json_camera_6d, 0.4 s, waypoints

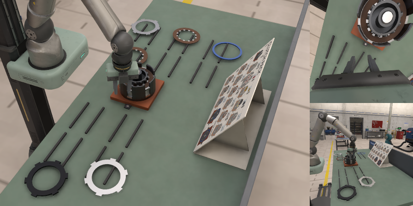R -122 -49 1504, -6 68 73, 98 -10 16, 38. Base. Camera 1178, -1 -69 -73
{"arm": {"position": [-0.122, -0.049, 1.504], "rotation": [-0.181, -0.728, 0.661, 0.982, -0.095, 0.163], "gripper": 0.038}, "base": [0.000, 0.000, 0.000]}

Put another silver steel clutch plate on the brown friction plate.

{"arm": {"position": [-0.115, 0.077, 1.428], "rotation": [-0.213, -0.737, 0.642, 0.976, -0.138, 0.166], "gripper": 0.038}, "base": [0.000, 0.000, 0.000]}
